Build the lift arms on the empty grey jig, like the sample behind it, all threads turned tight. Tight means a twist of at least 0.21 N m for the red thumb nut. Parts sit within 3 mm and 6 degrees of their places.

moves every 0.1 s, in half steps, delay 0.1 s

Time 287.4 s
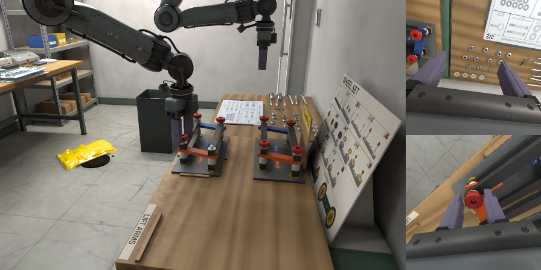C522 R484595470500600500552500586039e419497427 L556558559500600500518500598094e467513571

R502500500500394502500
R500498502502394502500
R500498500502394500500
R500500502502394500500
R500500500500394500500
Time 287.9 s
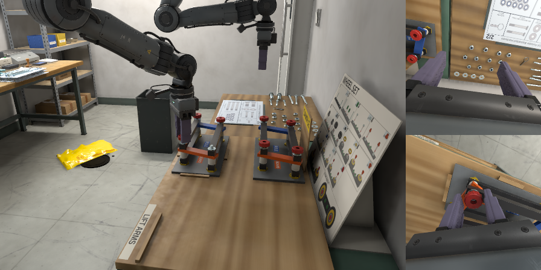C522 R484595470500600500454500589039e434499407 L556558559500600500518500598094e467513571

R500500502500394500500
R500500500500394500500
R500500500500394502500
R500500502500394502500
R500500502502394502500
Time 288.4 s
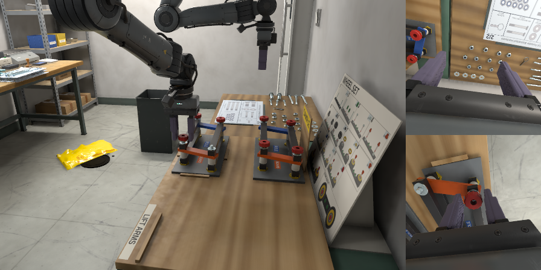C522 R484595470500600499400500507039e452499396 L556558559500600500518500598094e467513571

R500500500502394500500
R500500500500394500500
R500500500500394500500
R500500502500394502500
R500502500500394502500
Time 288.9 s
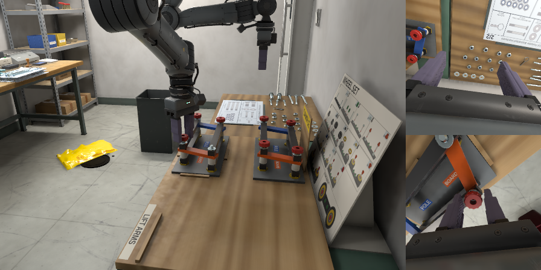C522 R484595470501600500442500419039e470498392 L556558559500600500518500598094e467513571

R500502502502394500500
R500500500500394500500
R500500500500398502482
R500500500500426502500
R500500500500456500500
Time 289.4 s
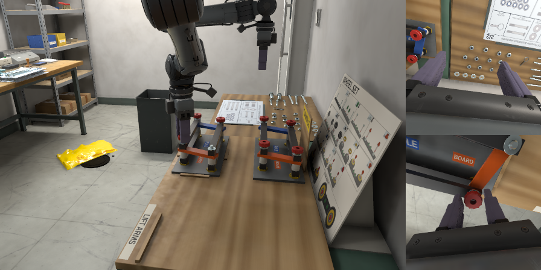C522 R484595470500600500538500407039e489497393 L556558559500600500518500598094e467513571

R498500500500480500500
hold
R500500500
hold
hold
R500500500500500500490
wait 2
R500500500500534500500
